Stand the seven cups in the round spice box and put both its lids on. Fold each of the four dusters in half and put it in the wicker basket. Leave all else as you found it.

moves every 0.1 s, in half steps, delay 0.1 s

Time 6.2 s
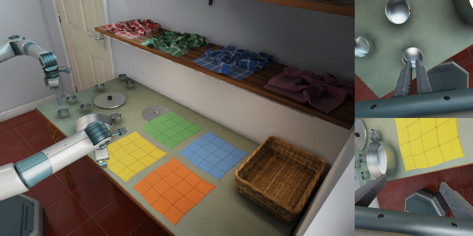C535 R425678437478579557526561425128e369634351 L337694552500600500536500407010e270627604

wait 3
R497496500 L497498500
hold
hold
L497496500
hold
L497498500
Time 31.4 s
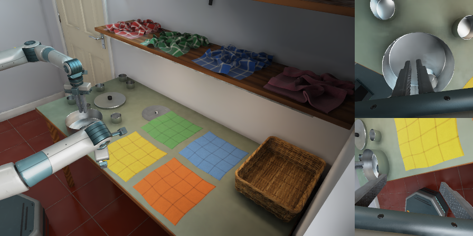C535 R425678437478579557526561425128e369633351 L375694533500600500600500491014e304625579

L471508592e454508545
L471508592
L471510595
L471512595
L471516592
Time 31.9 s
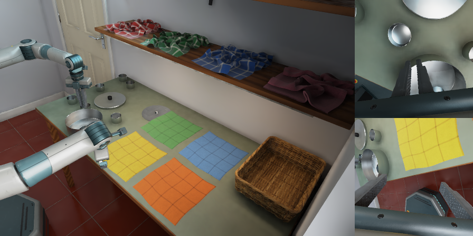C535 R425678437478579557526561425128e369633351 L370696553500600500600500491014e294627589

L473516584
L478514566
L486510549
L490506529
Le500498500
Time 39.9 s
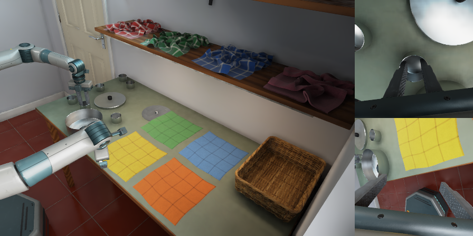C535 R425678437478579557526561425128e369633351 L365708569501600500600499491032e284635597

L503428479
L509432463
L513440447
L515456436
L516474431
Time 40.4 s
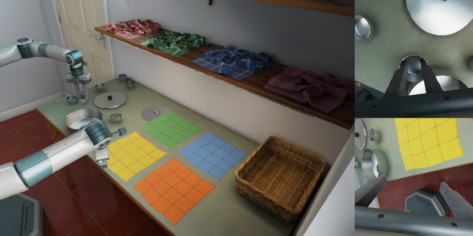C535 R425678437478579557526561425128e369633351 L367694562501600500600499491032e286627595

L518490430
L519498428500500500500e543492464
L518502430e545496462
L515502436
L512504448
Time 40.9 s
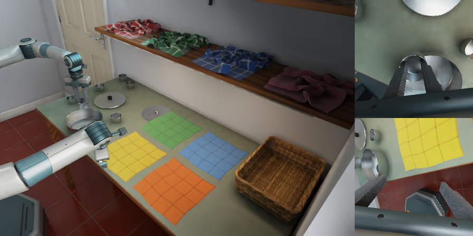C535 R425678437478579557526561425128e369633351 L371692547500600500600500491032e295625588

L508504461
L504502477
hold
hold
hold
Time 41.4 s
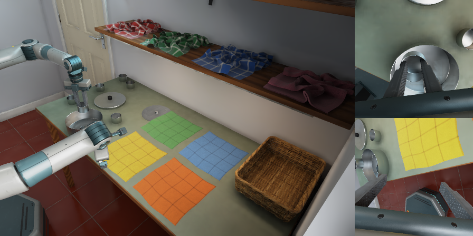C535 R425678437478579557526561425128e369633351 L373693540500600500600500491032e299625584

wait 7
L497506500
L497514500
L496524502
L497532503
L497538503
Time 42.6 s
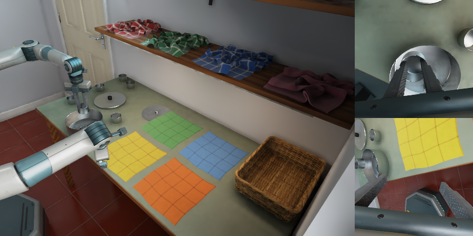C535 R425678437478579557526561425128e369633351 L373696540500600500600500491032e299627584

L497540500
L497538500
L497538500
L497538500
L499538501e507520495
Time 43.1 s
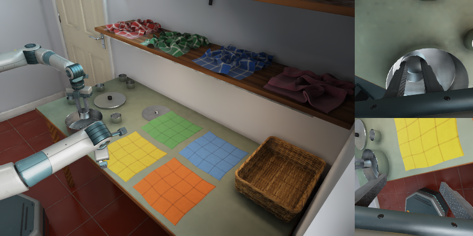C535 R425678437478579557526561425128e369633351 L373705540500600500600500491032e300632585

L499536501e505516494
L497532500
L497526500
L497514500
L497508500
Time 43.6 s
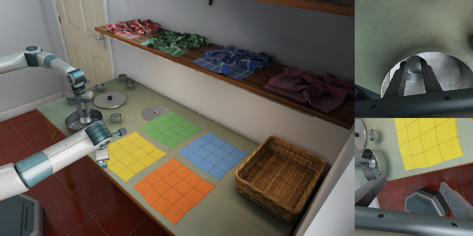C535 R425678437478579557526561425128e369634351 L373712540500600500600500491032e300635584

hold
hold
hold
L497498500500500500496
hold
L499498501500500500496
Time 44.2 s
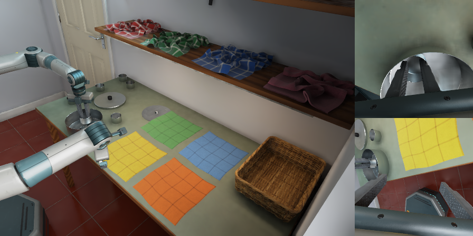C535 R425678437478579557526561425128e369634351 L373713540500600500600500491028e300636584

hold
L499498501500500500496
hold
L497500500500500500496
hold
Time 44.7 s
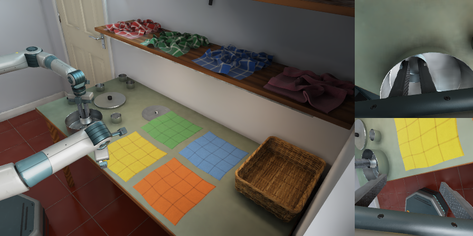C535 R425678437478579557526561425128e369634351 L373713540500600500600500491020e300636584

L496498502500500500496
hold
hold
L497498500
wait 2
L497480500
L497460500
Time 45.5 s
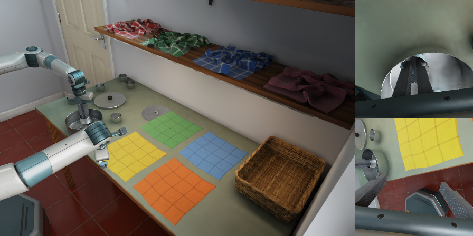C535 R425678437478579557526561425128e369634351 L373713540500600500600500491012e300636584

L499434501
L496420504
L487416518
L473424535
L460448553500504500500e459474533
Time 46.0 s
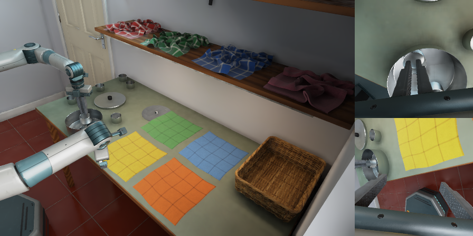C535 R425678437478579557526561425128e369634351 L373700541500600500600500491012e299630585

L452470565500508500500e450486541
L448490569500512500500e444496544
L447496571500514500500e441504544
L447500571500516500500e440508543
L447502574500516500500e440506540
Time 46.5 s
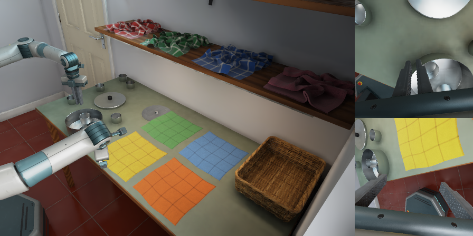C535 R425678437478579557526561425128e369634351 L363694554501600500599499485012e287626594

L446504575500516500500
L443504578500514500500
L442506579500514500500
L442508579500514500500
L440512581500516500500
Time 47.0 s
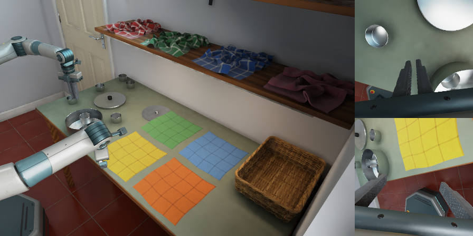C535 R425678437478579557526561425128e369634351 L353695568501600500597499475012e272628603

L440514581501516501500
L443516578501514501500e439508523
L450514571501512501500
L459512557500510500500
L468510541
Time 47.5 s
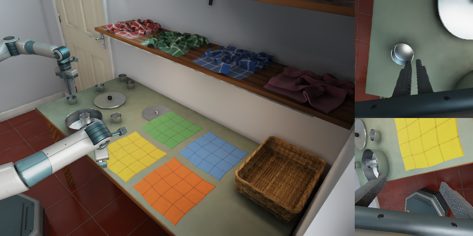C535 R425678437478579557526561425128e369634351 L340698587501600500593499464012e257630609

L480506525500504500500
hold
hold
hold
L497506500
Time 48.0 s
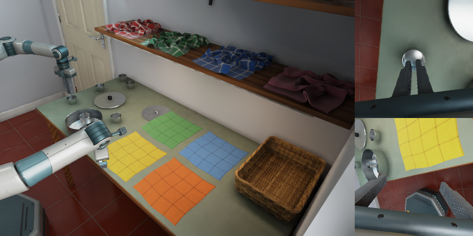C535 R425678437478579557526561425128e369634351 L336700593501600500592499460012e252631611

L497516500
L497528500
L497538500
L497542500
L497544500
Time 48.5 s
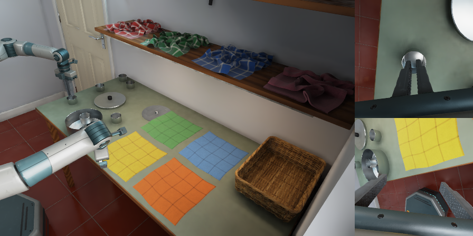C535 R425678437478579557526561425128e369634351 L336705593500600500592500461012e252633611

L497540500
L500536500
L500528500
L499522499
hold
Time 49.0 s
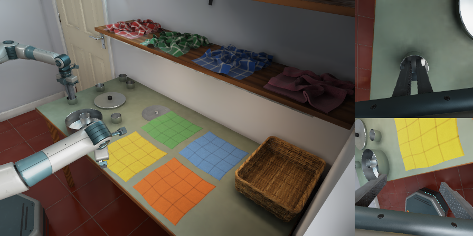C535 R425678437478579557526561425128e369634351 L336713593500600500592500461012e253637611

hold
hold
L497498500500500500528
hold
hold
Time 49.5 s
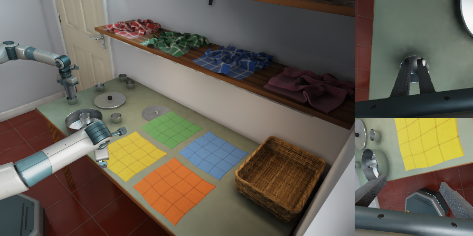C535 R425678437478579557526561425128e369634351 L336714593501600500592499461016e252638611

L499498499
hold
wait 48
L499480499
L499462499e504480498
L501436496
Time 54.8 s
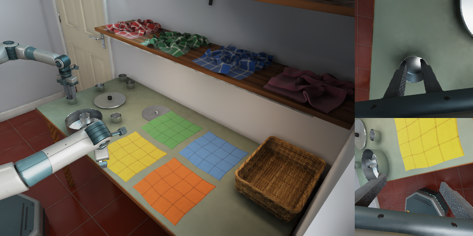C535 R425678437478579557526561425128e369634351 L336713593500600500592500461032e253637611

L502422491
L506416478
L511418464
L517432445
L523450432e547476483
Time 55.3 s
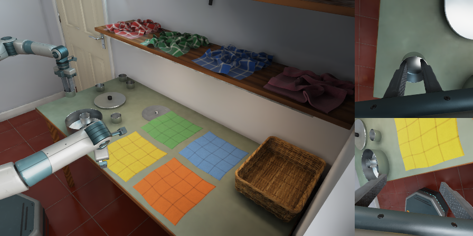C535 R425678437478579557526561425128e369634351 L338697589501600500592499461032e254631610

L527470425500502500500e553478480
L527486425500504500500
L526494424500506500500
L526498424500508500500
L526500421500508500500
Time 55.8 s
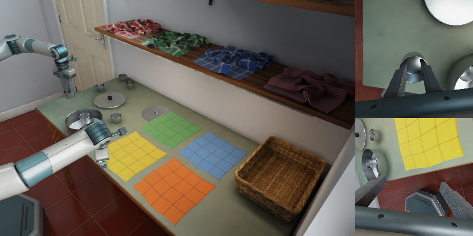C535 R425678437478579557526561425128e369634351 L344692573500600500591500458032e263627607

L529500421
L528498418499506499500
L528498418499506499500
L530498416500508500500e565496464
L530500416500506500500e565492461
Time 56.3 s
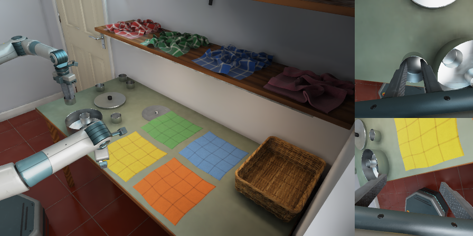C535 R425678437478579557526561425128e369634351 L350692556501600500589500454032e276626601

L531500412500506500500e570494455
L531500412499506499500e566494454
L532500408499506499500
L532500408499506499500
L533500406500506500500
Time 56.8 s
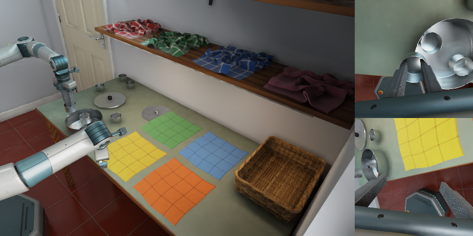C535 R425678437478579557526561425128e369634351 L357693539500600500587500450032e289625592

L533500406500506500500
L531502409500506500500
L527502419499506499500
L521500435
L516500452499504499500
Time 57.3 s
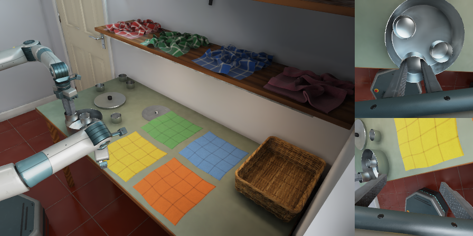C535 R425678437478579557526561425128e369634351 L364693519500600500584500446032e304625579

L509498473
hold
hold
hold
hold
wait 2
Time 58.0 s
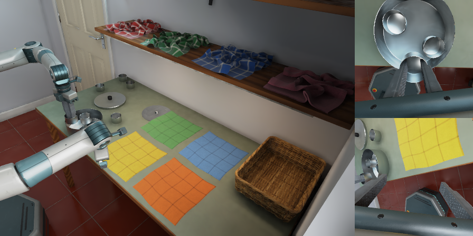C535 R425678437478579557526561425128e369634351 L366693513500600500583500445032e307625575

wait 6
L497506500
L497514500
L497524500
L499532501
L499536501
L497542500e506518497
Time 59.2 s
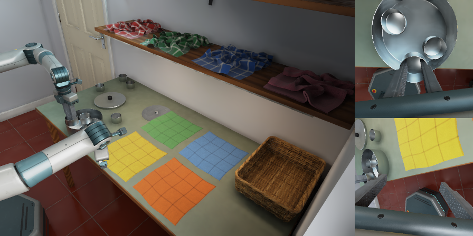C535 R425678437478579557526561425128e369634351 L366697513500600500583500445032e308627575

L497554500e506524497
L497568500e507534498
L497578500
L497586503
L497592503
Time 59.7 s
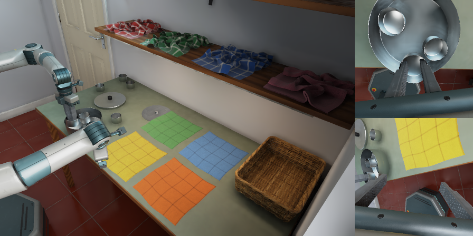C535 R425677437478579557526561425128e370633351 L366698513499600498583500445030e308629575

L500592506
L501550501
L497510500
hold
L496504502
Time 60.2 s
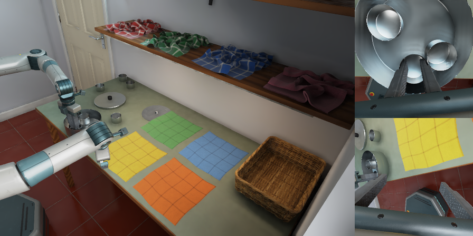C535 R425678437478579557526561425128e369633351 L367712513500600499583500445030e309636575

hold
hold
hold
hold
L497502503500500500496
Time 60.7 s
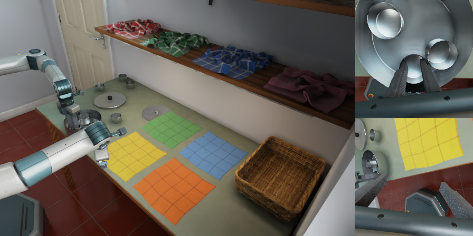C535 R425678437478579557526561425128e369633351 L366712513501600500583499445030e308636575

hold
L499502501499500501496
hold
L497498500500500500496
hold
